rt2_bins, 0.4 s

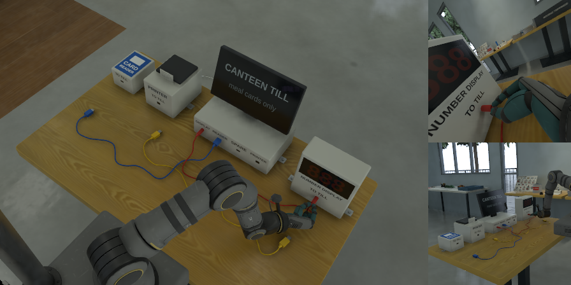R 574 -253 794, 96 4 -27, 0 -99 -14, 0, tips 11 30 104, 16 43 105, 6 37 53. Base. Camera -124 -334 1913, 51 32 -80, 58 -82 4

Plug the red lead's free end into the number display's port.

0 128 129 129 128 128 128 194 127 102 135 125 158 136 128 127 135 128 128 128
